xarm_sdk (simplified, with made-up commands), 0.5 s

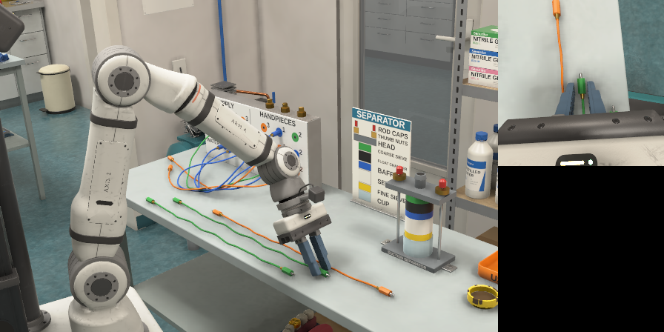R 470 -174 15, 12 -48 -87, -97 -24 0, 19. Base. Camera -160 -1192 722, 40 84 -37, 89 -45 -6
arm.set_servo_cartesian([470.0, -173.7, 15.4, -179.9, -29.8, -76.2])
arm.set_gripper_position(149)
base.move(0.0, 0.0, 0.0)

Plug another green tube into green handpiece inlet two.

arm.set_servo_cartesian([470.1, -173.8, 15.2, -180.0, -29.7, -76.2])
arm.set_gripper_position(3)
base.move(-0.1, 0.0, 0.0)
